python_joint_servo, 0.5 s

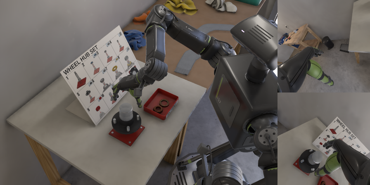R joints 120 23 -100 106 -97 100 -68, 470 -86 209, 0 -1 -100, 83 -56 0, 90, tips 15 -6 124, 24 99 125, 6 99 125, -10 41 65, -22 39 58. L joints 51 73 -11 122 77 -101 34, 400 361 224, 0 0 -100, -100 0 0, 96, tips 15 12 123, 21 -106 124, 4 -106 125, -13 -107 122, -28 -104 102. Torso joints 337. Base. Camera 539 612 989, -11 -68 -72, -99 16 0
right.servo_j([2.098, 0.397, -1.751, 1.844, -1.688, 1.744, -1.188])
right.gripper.move(0.090)
right.move_thumb(0.015, -0.006, 0.124)
right.move_index(0.024, 0.099, 0.125)
right.move_middle(0.006, 0.099, 0.125)
right.move_ring(-0.010, 0.041, 0.065)
right.move_little(-0.022, 0.039, 0.058)
left.servo_j([0.886, 1.274, -0.196, 2.126, 1.352, -1.766, 0.599])
left.gripper.move(0.096)
left.move_thumb(0.015, 0.012, 0.123)
left.move_index(0.021, -0.106, 0.124)
left.move_middle(0.004, -0.106, 0.125)
left.move_ring(-0.013, -0.107, 0.122)
left.move_little(-0.028, -0.104, 0.102)
torso.move(0.337)
base.move(0.000, 0.000, 0.000)

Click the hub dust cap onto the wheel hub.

right.servo_j([2.324, 0.245, -1.752, 1.907, -1.411, 1.743, -1.019])
right.move_index(0.023, 0.099, 0.126)
right.move_middle(0.006, 0.099, 0.126)
right.move_ring(-0.010, 0.040, 0.066)
right.move_little(-0.022, 0.039, 0.059)
left.servo_j([0.894, 1.269, -0.202, 2.124, 1.349, -1.771, 0.599])
